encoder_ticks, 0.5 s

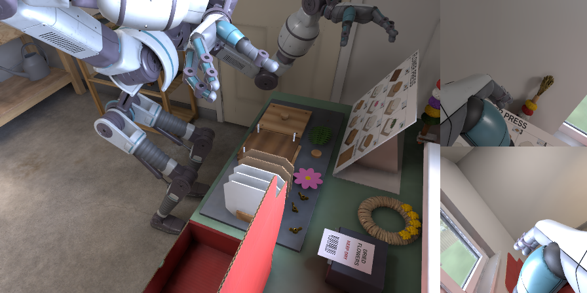R joints 50 135 4 139 -115 107 8, 509 -537 476, 74 -59 -34, -59 -80 11, 119, tips 21 -14 152, 30 130 154, 6 130 155. L joints 82 13 -14 116 41 -76 72, 801 -8 331, 22 -89 -39, -97 -18 -13, 119, tips 21 13 152, 30 -130 154, 6 -130 154. Torso joints 278. Base. Camera 607 -1004 740, -23 71 -67, 97 24 -7
2618,3583,2094,3634,735,3270,2136,119,21,-14,152,30,130,154,6,130,155,2981,2199,1887,3371,2515,1182,2864,119,21,13,152,30,-130,154,6,-130,154,278,0,0,2048

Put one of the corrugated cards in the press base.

2620,3582,2093,3634,735,3269,2135,119,21,-14,152,30,130,154,6,130,155,2981,2199,1886,3372,2514,1181,2865,119,21,13,152,30,-130,154,6,-130,154,278,-81,-70,1998
